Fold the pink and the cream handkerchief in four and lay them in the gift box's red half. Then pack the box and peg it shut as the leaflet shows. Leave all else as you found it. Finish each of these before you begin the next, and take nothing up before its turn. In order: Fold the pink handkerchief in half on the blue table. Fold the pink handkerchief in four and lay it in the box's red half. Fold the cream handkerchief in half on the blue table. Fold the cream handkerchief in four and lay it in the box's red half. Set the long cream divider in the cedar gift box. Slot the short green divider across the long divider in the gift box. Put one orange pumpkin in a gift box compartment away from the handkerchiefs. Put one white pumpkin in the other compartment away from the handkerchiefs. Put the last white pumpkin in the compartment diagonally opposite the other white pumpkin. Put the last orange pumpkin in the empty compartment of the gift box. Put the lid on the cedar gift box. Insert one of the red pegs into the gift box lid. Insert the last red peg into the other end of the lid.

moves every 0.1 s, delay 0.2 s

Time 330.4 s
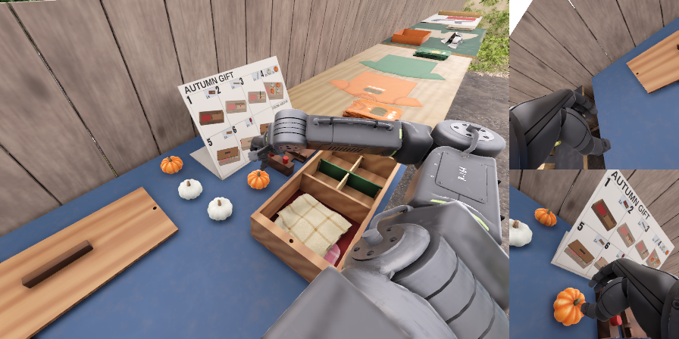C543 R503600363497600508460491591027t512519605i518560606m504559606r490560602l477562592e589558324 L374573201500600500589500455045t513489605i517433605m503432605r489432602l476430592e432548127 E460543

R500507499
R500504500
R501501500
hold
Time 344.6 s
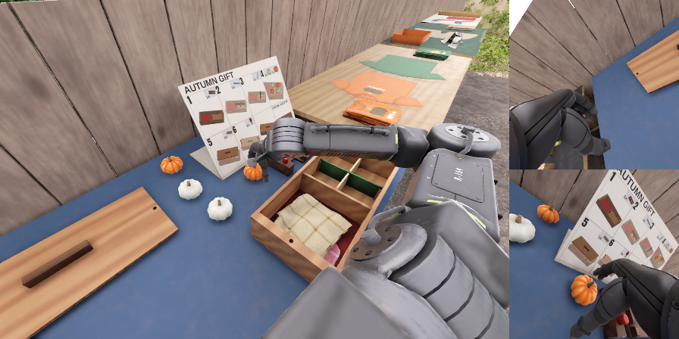C543 R503602363496600508460491591081t513490603i520589604m505589605r492534556l482532552e589559324 L374573201500600500589500455045t513489605i517433605m503432605r489432602l476430592e432548127 E460543

Rl500501498
hold
R500499501
R499499503
R499499505500501500500
R499499506499502500500
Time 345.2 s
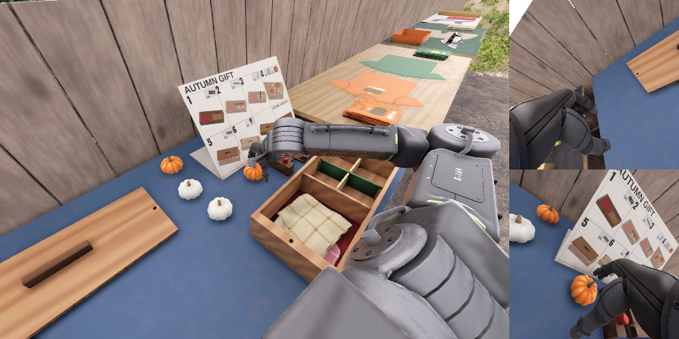C543 R503602363496600508460491591081t513490603i520588605m505589605r492534556l482533550e589559324 L374573201500600500589500455045t513489605i517433605m503432605r489432602l476430592e432548127 E460543

R499499506499502499500
R498499506499502499500
R498499506
R498500506500502500500
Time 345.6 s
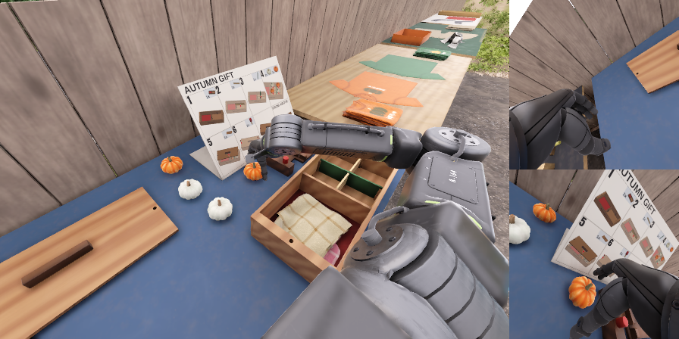C543 R502601365497600507462493592081t513490603i520588605m505589605r492534556l482533550e587562325 L374573201500600500589500455045t513489605i517433605m503432605r489432602l476430592e432548127 E460543

R499500507499502500500
R499499507499502500500
R499499507499502500500
R499499507500502500500
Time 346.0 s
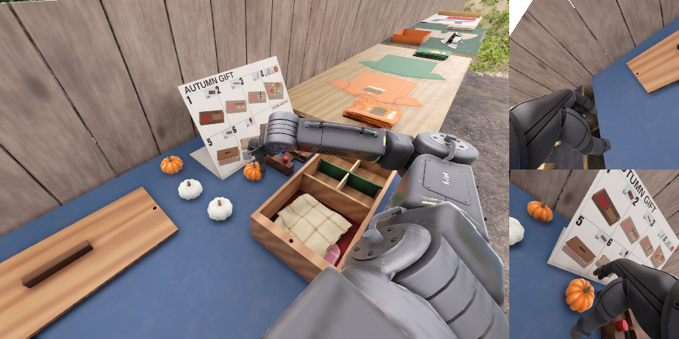C543 R501601368498600506464494593081t513490603i520588605m505589605r492534556l482533550e585565326 L374573201500600500589500455045t513489605i517433605m503432605r489432602l476430592e432548127 E460543

R498500506500502500500e494503504
R498500506499502500500e494503504
R499501506499502499500e494503504
R499502506499502499500e495505503
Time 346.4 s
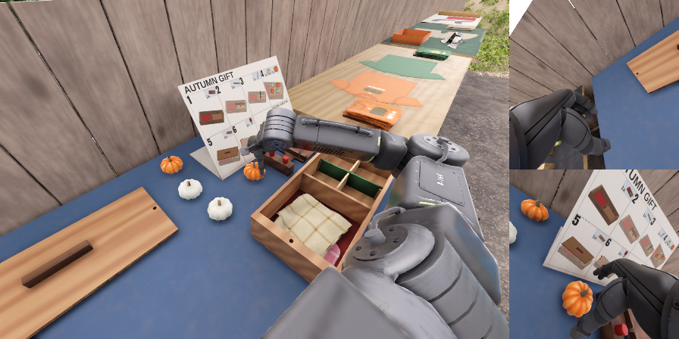C543 R501601370498600505466495594081t513490603i520588605m505589605r492534556l482533550e583567327 L374573201500600500589500455045t513489605i517433605m503432605r489432602l476430592e432548127 E460543

R499503505499502500500e494503503
R499504505499502500500e494503503
R499505504500502500500e496503502
R500505502
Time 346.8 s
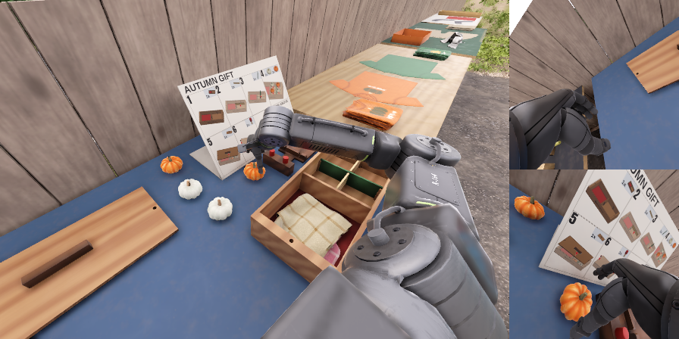C543 R500602372499600503468496595081t513490603i520588605m505589605r492534556l482533550e581568328 L374573201500600500589500455045t513489605i517433605m503432605r489432602l476430592e432548127 E460543

R500506500500501500500
R500506499
R500506499
R501506500
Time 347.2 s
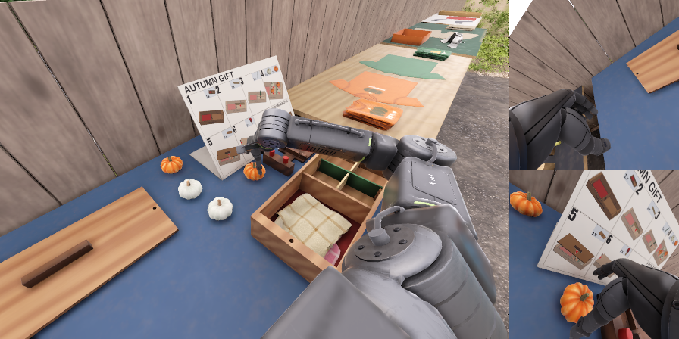C543 R500605373499600503470497595081t513490603i520588605m505589605r492534556l482533550e581569328 L374573201500600500589500455045t513489605i517433605m503432605r489432602l476430592e432548127 E460543

R501507500
R501507500
R500507499
R500506499
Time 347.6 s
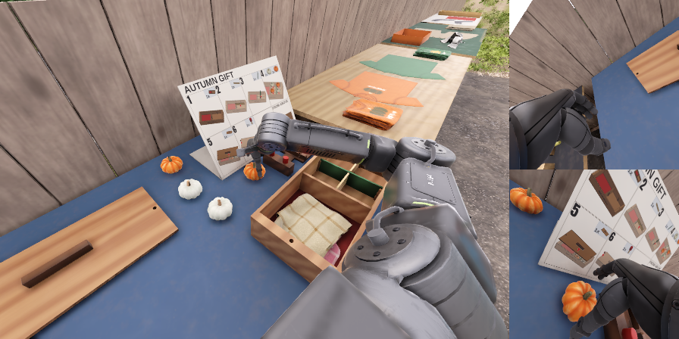C543 R500607373499600503470496595081t513490603i520588605m505589605r492534556l482533550e581569328 L374573201500600500589500455045t513489605i517433605m503432605r489432602l476430592e432548127 E460543

R500506499
R501506499
R501507499
R501507500
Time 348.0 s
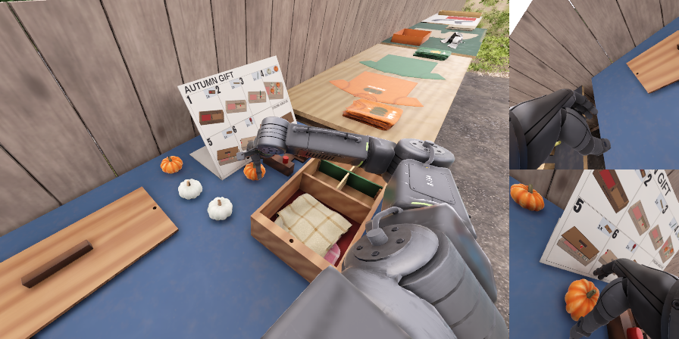C543 R500610373499600503470496595081t513490603i520588605m505589605r492534556l482533550e581570328 L374573201500600500589500455045t513489605i517433605m503432605r489432602l476430592e432548127 E460543

R501507500
R501506500
R501506499
R500506499
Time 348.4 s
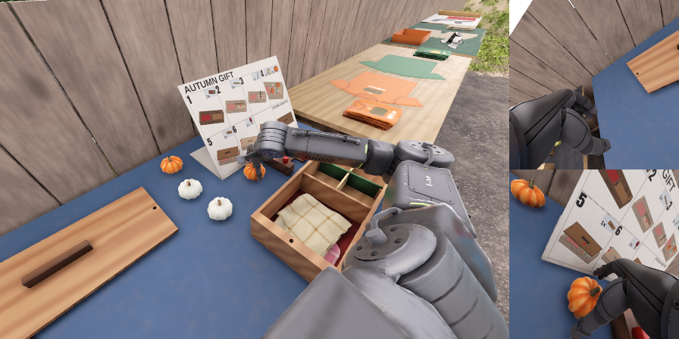C543 R500612373499600503470497595081t513490603i520588605m505589605r492534556l482533550e581571328 L374573201500600500589500455045t513489605i517433605m503432605r489432602l476430592e432548127 E460543

R500506499
R500505500
hold
hold
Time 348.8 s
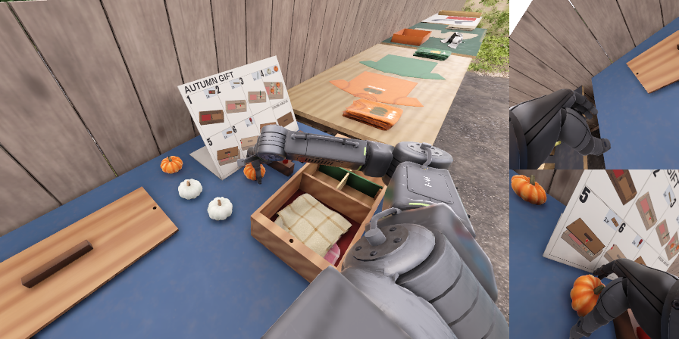C543 R500615373499600503470496595081t513490603i520588605m505589605r492534556l482533550e581572328 L374573201500600500589500455045t513489605i517433605m503432605r489432602l476430592e432548127 E460543

hold
Rt500503501i500498501m500497500
hold
Rt500505501m500498500
Ri500497500
Rt500507501m500498500r500500499l500500499
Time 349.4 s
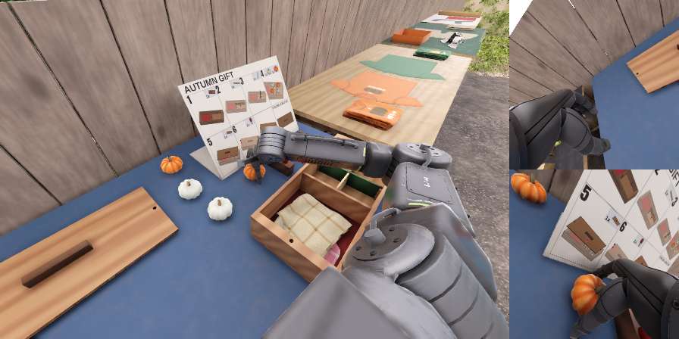C543 R500615373499600503470496595080t513494604i520586605m505587605r492534556l482533550e581572328 L374573201500600500589500455045t513489605i517433605m503432605r489432602l476430592e432548127 E460543

Rt500501500i500499500m500499500
Rt500502500i500499500m500499500
Rt500507501i500496501m500496500r500500499
Rt500502500i500496500r500500501
Rm500495500l500500501
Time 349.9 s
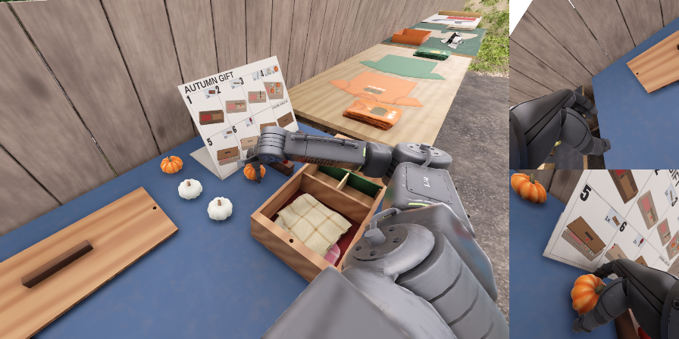C543 R500615373499600503470496595073t513498605i520583606m505585605r492534555l482533550e581572328 L374573201500600500589500455045t513489605i517433605m503432605r489432602l476430592e432548127 E460543

Rt500502500m500499500r500500501l501500500
Rt500510500i500496500m500496500r500500498l500500499
Rt500501500i500498500m500498500r499500500l501500500
Ri500499500m500499500
Rt500505501i500496501m500496500r500501500l500500499
Rt501513501i499494501m500494500r500500497l500500498
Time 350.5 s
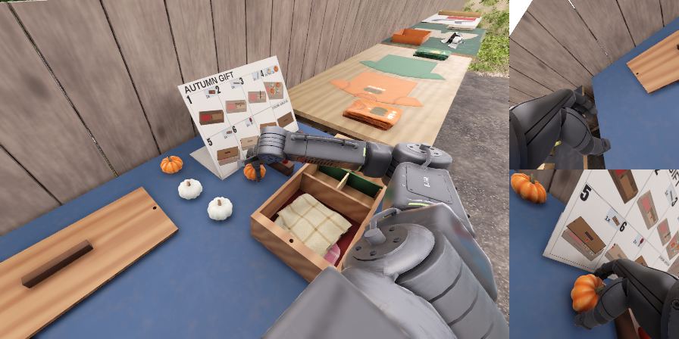C543 R500615373499600503470496595066t513501605i520579605m505580605r491533555l482533550e581572328 L374573201500600500589500455045t513489605i517433605m503432605r489432602l476430592e432548127 E460543

Rt501515500i499493501m500493500
Rr500500498l501500498
Rm500493500r500500498l501501498
Rr500500498
Rt500512500r500500498l500500498
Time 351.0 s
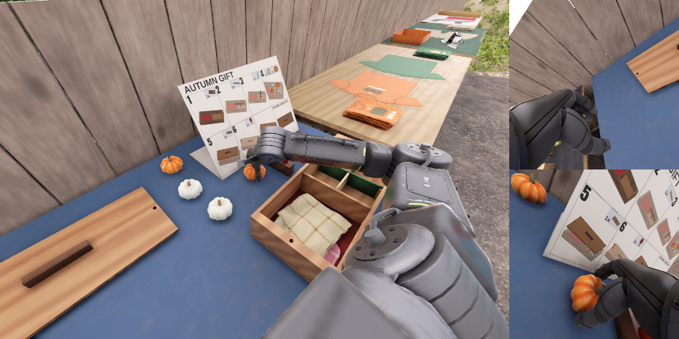C543 R500615373499600503470496595063t513503605i520579606m505579605r492534552l483533547e581572328 L374573201500600500589500455045t513489605i517433605m503432605r489432602l476430592e432548127 E460543

hold
Rt500513500r500500498l500500498
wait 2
R501497499r500501498l500501499
R501495499
R501490500
R500485500
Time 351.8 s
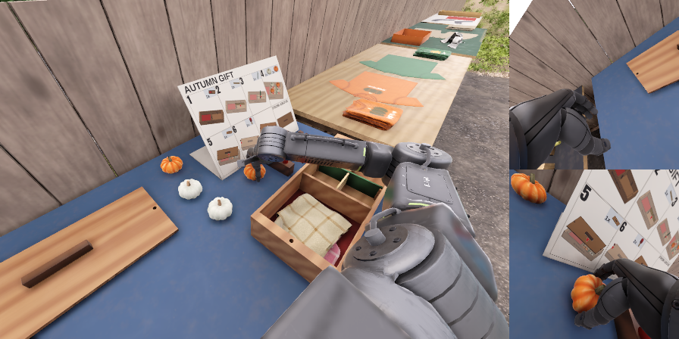C543 R500614373499600503470496595063t513503605i520579606m505579605r492534548l482534544e581571328 L374573201500600500589500455045t513489605i517433605m503432605r489432602l476430592e432548127 E460543

R501479499
R501473499
R502469499500501500500e500488503
R502465500500502500500e500484504
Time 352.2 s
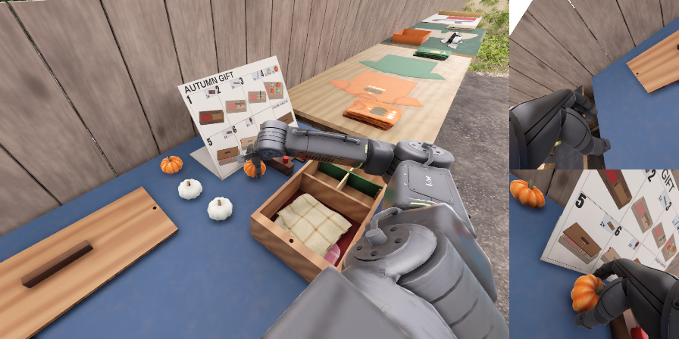C543 R500609373499600503470496595063t513503605i520579606m505579605r492534548l482535543e581570328 L374573201500600500589500455045t513489605i517433605m503432605r489432602l476430592e432548127 E460543

R503464500500503500500e499476505
R504464501500504500500e501467505
R511465502500505500500e506467500
R519466504500505500500e511469494 Le502498500
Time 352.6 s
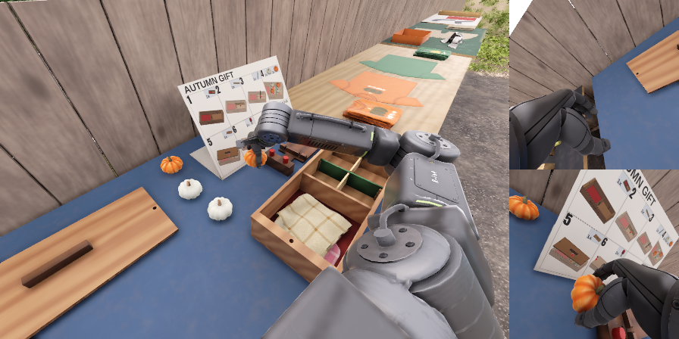C543 R501597373499600504472496596063t513503605i520579606m505579605r492534548l482535543e581562330 L374573201500600500589500455045t513489605i517433605m503432605r489432602l476430592e432548127 E460543

R528472506500505500500e517478488
R534480508500505500500e520487484
R539488509500505500500e523494481
R540493510500505500500e523496479
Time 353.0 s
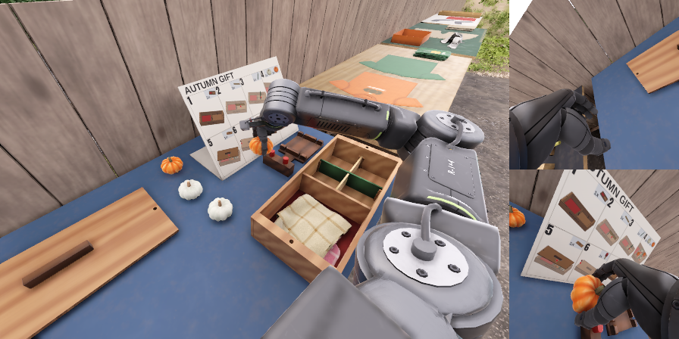C543 R508587375499600504478496597063t513503605i520578606m505579605r492534548l482535543e586554326 L375574201500600500589500455045t513489605i517433605m503432605r489432602l476430592e432548127 E460543

R541496509500505500500e522496478
R541497509500505500500e522497478
R542498507500506500500e520498477 Le498502500
R542499507501506500500e519499478
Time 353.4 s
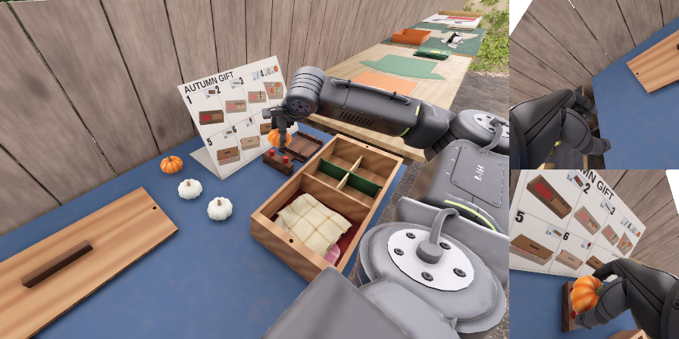C543 R521585378500600503484497599063t513503605i520578606m505579605r492534548l482535543e594552319 L374573201500600500589500455045t513489605i517433605m503432605r489432602l476430592e432549127 E460543

R542499505500505500500t499513500r500501499l500501499
R542500504500505500500
R543499502500505499500
R543499501500505499500
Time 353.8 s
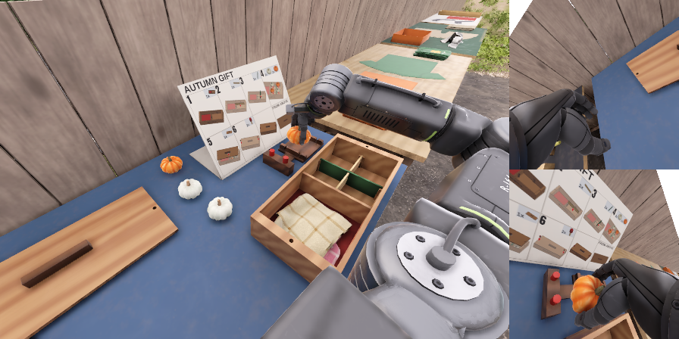C543 R536584381499600503490497599063t513503605i520578606m505579605r492535547l482535543e600551310 L374573201500600500589500455045t513489605i517433605m503432605r489432602l476430592e432549127 E460543

R543499499500505499500
R542500499500505500500
R542501498500505500500
R541502498500505500500
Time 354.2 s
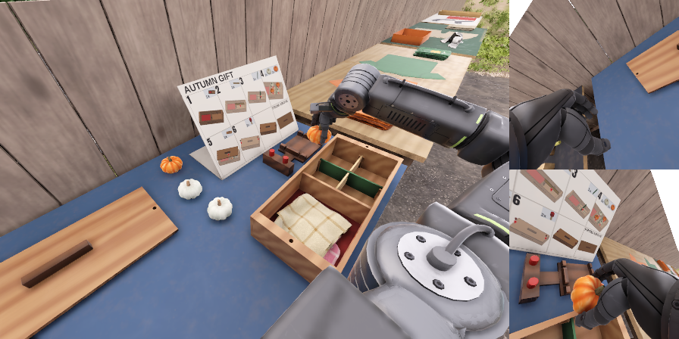C543 R551584381500600503497497600063t512503605i520578606m505579605r492535547l482536542e605550301 L374573201500600500589500455045t513489605i517433605m503432605r489432602l476430592e432549127 E460543

R538507498500504500500
R533512499
R524518499e505504487
R515522499
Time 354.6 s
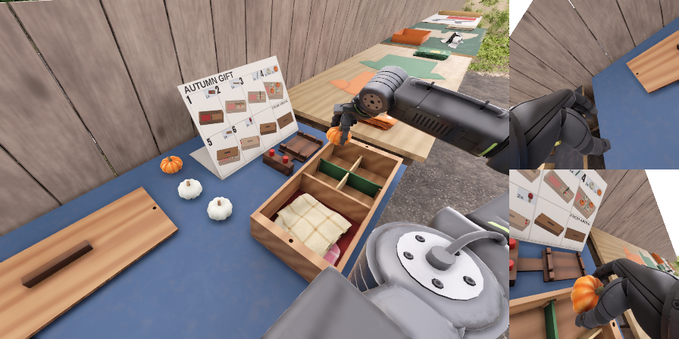C543 R565586380500600503502497600063t512503605i520578606m505579605r492535547l482536542e609550293 L374573201500600500589500455045t513489605i517433605m503432605r489432602l476430592e432549127 E460543

R507523499
R503521500t501513500r500501500
R501516500
R500510500
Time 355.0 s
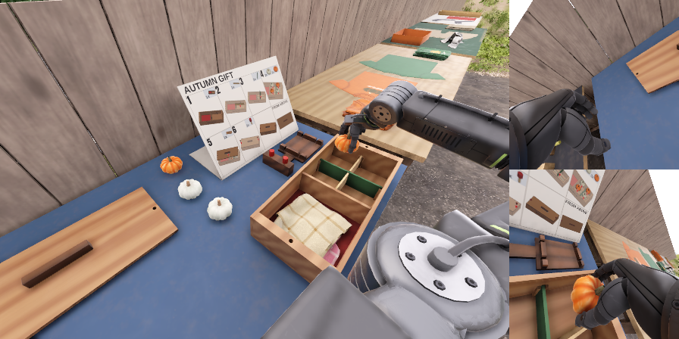C543 R570594380500600503502497600063t512503605i520578606m505579606r492535547l482536542e610551291 L374573201500600500589500455045t513489605i517433605m503432605r489432602l476430592e432549127 E460543

R500505499
hold
hold
hold
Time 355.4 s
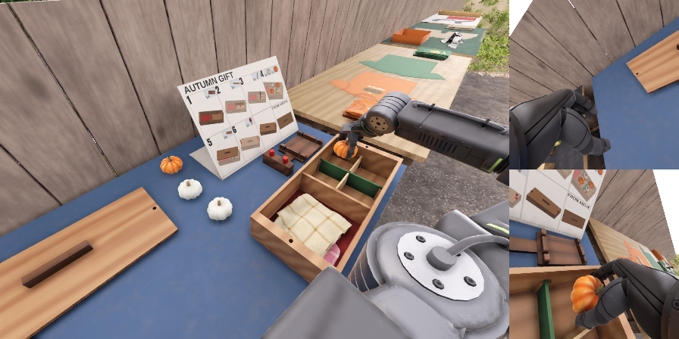C543 R571598380500600503502497600063t512503605i520578606m505579606r492536547l482536542e610551291 L374573201500600500589500455045t513489605i517433605m503432605r489432602l476430592e432549127 E460543

R500500500
R500502500
R500505500
R500506499
R500507499
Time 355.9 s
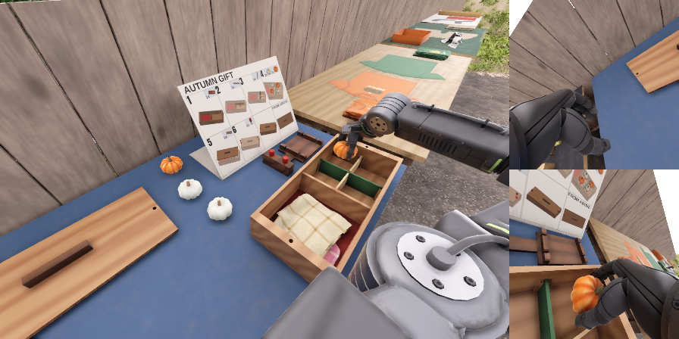C543 R571599380500600503502497600063t512503605i520578606m505579606r492536547l482536542e610551291 L374573201500600500589500455045t513489605i517433605m503432605r489432602l476430592e432549127 E460543

R500506500
R499506500
R499506500
R499507499
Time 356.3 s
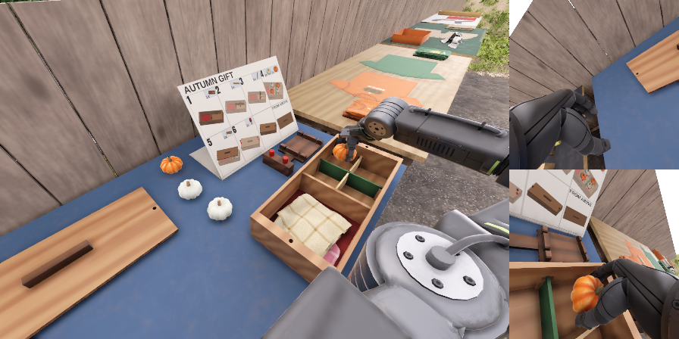C543 R571601380500600503502497600063t512503605i520578606m505579606r492536547l482536542e609551291 L374573201500600500589500455045t513489605i517433605m503432605r489432602l476430592e432549127 E460543

R500506500
R500506500
R500506500
R500507499t502513500
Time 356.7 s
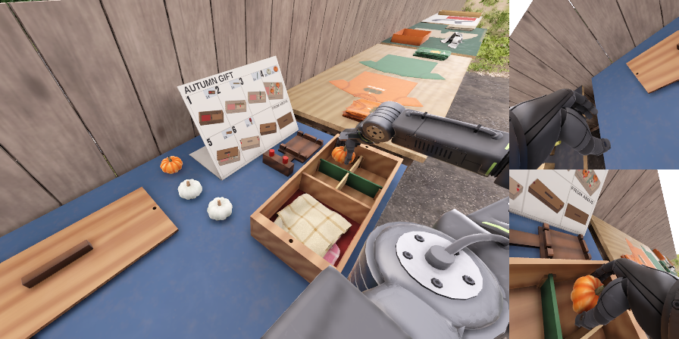C543 R571604380500600503502497600063t512503605i520578606m505579606r492536547l482536542e609551292 L374573201500600500589500455045t513489605i517433605m503432605r489432602l476430592e432549127 E460543

R500506499
R500506500
R500506500
R500506500
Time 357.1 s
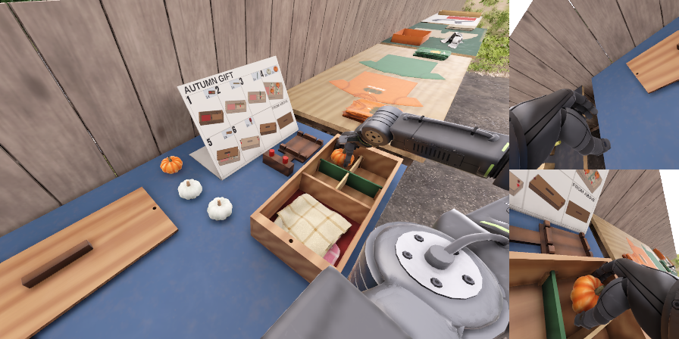C543 R571606380500600503502497600063t514503605i520578606m505579606r492536547l482536542e609551292 L374573201500600500589500455045t513489605i517433605m503432605r489432602l476430592e432549127 E460543

R500507499
R499507499
R499506500
R500506500t499513500
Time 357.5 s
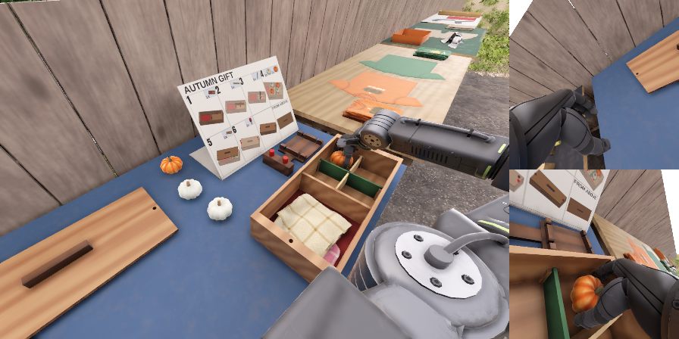C543 R571609380500600503502497600063t514503605i520578606m505579606r492536547l482536542e609551292 L374573201500600500589500455045t513489605i517433605m503432605r489432602l476430592e432549127 E460543

R500506500
R500505499
R500504499
R500503499
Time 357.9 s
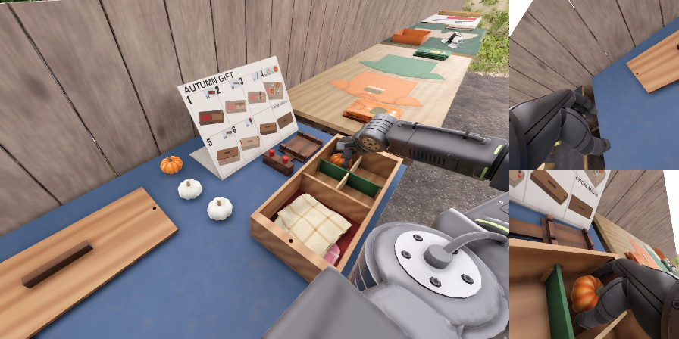C543 R571611380500600503502497600063t513503605i520578606m505579606r492536547l482536542e609551293 L374573201500600500589500455045t513489605i517433605m503432605r489432602l476430592e432549127 E460543

R500503500
R500503500
R500503500
R500500500
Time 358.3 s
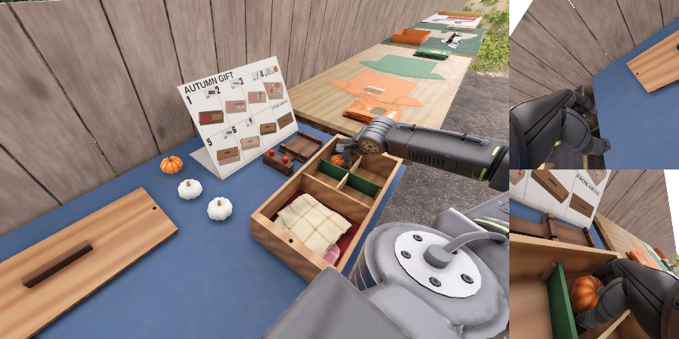C543 R571612380500600504502496600063t513503605i520578606m505579605r492536547l482536542e609551293 L374573200500600500589500455045t513489605i517433605m503432605r489432602l476430592e432549127 E460543

R500499500
hold
hold
hold
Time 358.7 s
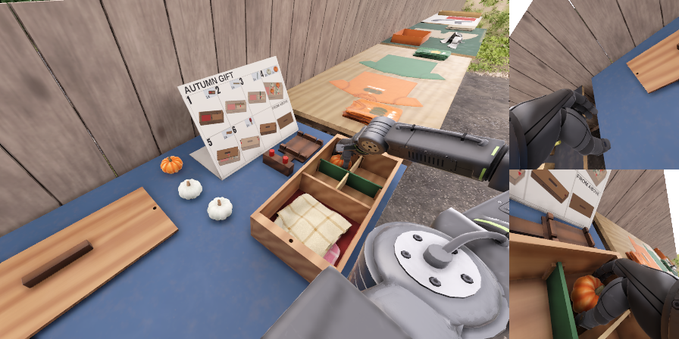C543 R571612381500600503502497600063t513503605i520578606m505579605r492536547l482536542e609551293 L374573201500600500589500455045t513489605i517433605m503432605r489432602l476430592e432549127 E460543

hold
Rt500512500i499494500m500494500
Rt500505500i500497500m500497500
Rt500499500i500501500m500501500
hold
Rt500499500i500502500m500502500
Rt500498500i500502500m500502500
Ri500503500m500502500
Ri500501500m500502500
Ri500499500
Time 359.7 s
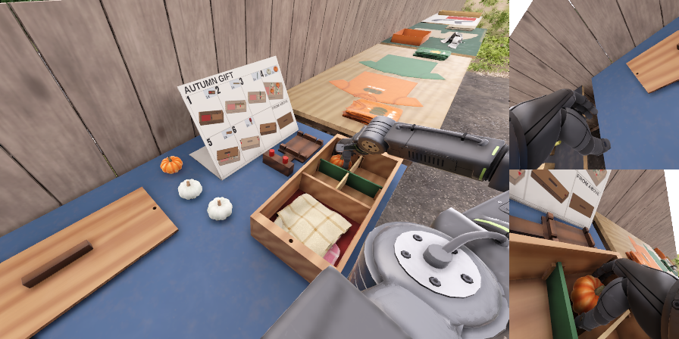C543 R571612380500600503502497600069t512500605i520582606m505582605r492536547l482536542e609551293 L374573201500600500589500455045t513489605i517433605m503432605r489432602l476430592e432549127 E460543

Rt500498500i500499500r500499503l500499503
Rt500497500i500501500l500499502
Rr500498506l501498505
R500498500t500498500l500499502
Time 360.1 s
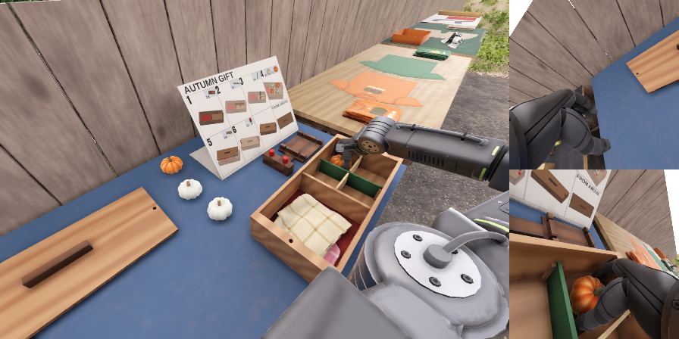C543 R571612380500600503502497600073t512497605i520582606m505583605r492535549l481535545e609551293 L374573201500600500589500455045t513489605i517433605m503432605r489432602l476430592e432549127 E460543

R500495500i500501500r500500503l501498503
R500492500r500500502l501499502
R500488499l501499502
R500485499r500500502
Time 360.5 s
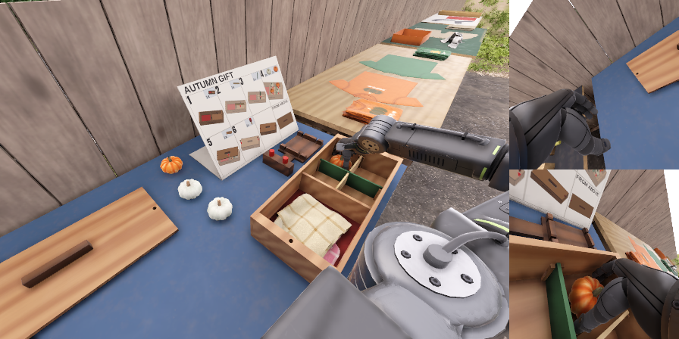C543 R571611381500600503502497600075t512496605i520583606m505583605r492534553l482533548e609551293 L374573201500600500589500455045t513489605i517433605m503432605r489432602l476430592e432549127 E460543

R500481499l500500501
R499478500
R499473500
R500470500l500500501
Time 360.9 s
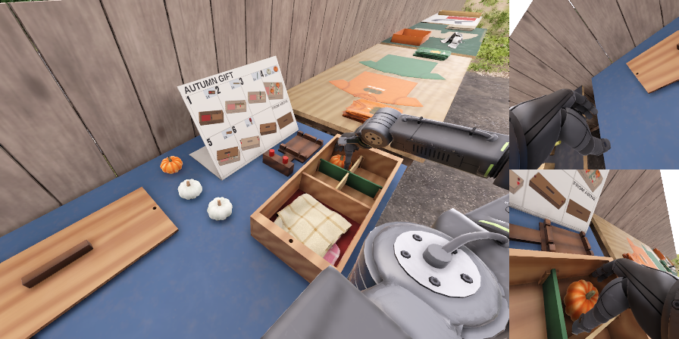C543 R571605380500600503502497600075t512496605i520583606m505583605r492534555l482532549e609550292 L374573201500600500589500455045t513489605i517433605m503432605r489432602l476430592e432549127 E460543

R500475500
R500485500
hold
hold
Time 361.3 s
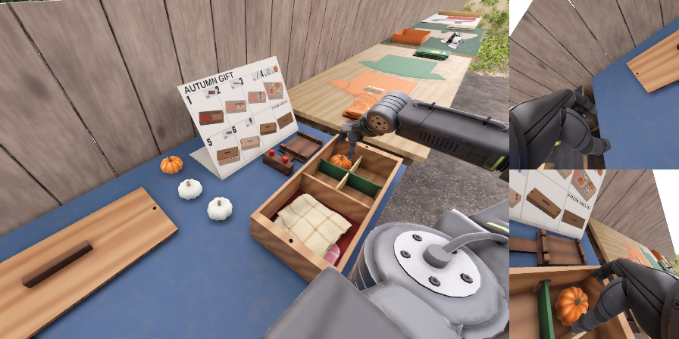C543 R571596380500600503502497600075t512496605i520583606m505583605r492534555l482532550e610549291 L374573201500600500589500455045t513489605i517433605m503432605r489432602l476430592e432549127 E460543

hold
R498498499
R496495498
R490491497
R484488496t500499500m500501500
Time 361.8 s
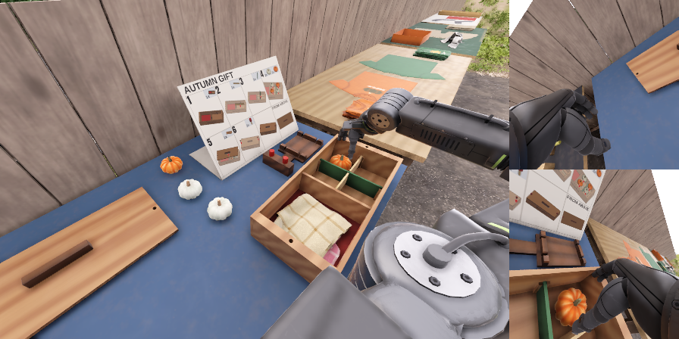C543 R570595380500600503502497600075t512496605i520583606m505583605r492534555l482532550e609549291 L374573201500600500589500455045t513489605i517433605m503432605r489432602l476430592e432549127 E460543

R476486494e497504509
R469487492i500501500m500501500
R462489490501499500500
R458491489500498500500t500499500i500501500m500501500
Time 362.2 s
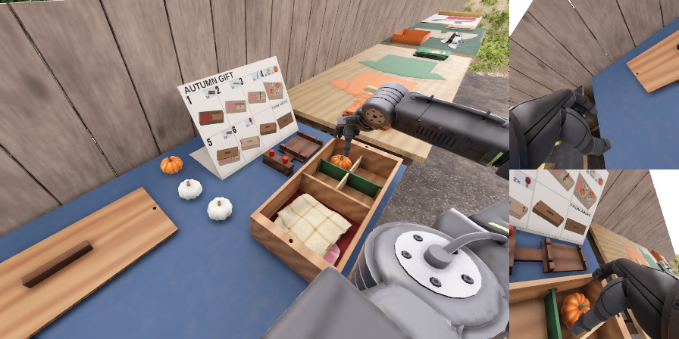C543 R563591378500600503502497600076t512495605i520584606m505584606r492534555l482532550e609550294 L374573201500600500589500455045t513489605i517433605m503432605r489432602l476430592e432549127 E460543

R454494488500497500500
R451496488500497500500t500498500i500501500m500502500
R450498486500497500500
R449500485500497500500i500501500m500502500
